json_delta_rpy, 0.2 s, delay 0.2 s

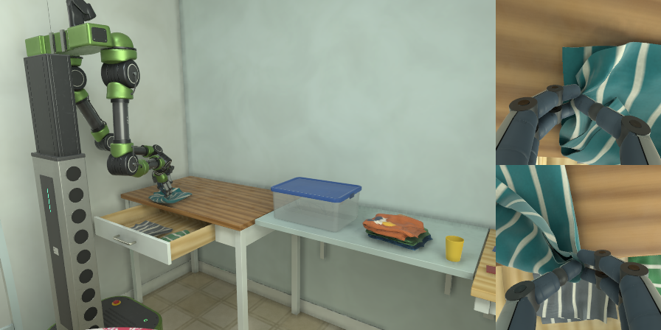R 427 -27 852, 33 3 -95, 1 -100 -3, 0, tips 0 -5 141, 12 7 144, -12 7 144. L 585 169 824, 0 -5 -100, 6 -100 5, 0, tips 0 4 141, 12 -6 144, -12 -7 145. Base. Camera -812 -1598 1400, 77 61 -20, 62 -79 -2

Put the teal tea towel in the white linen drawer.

{"left": {"position": {"x": -0.4, "y": 1.6, "z": -5.5}}}
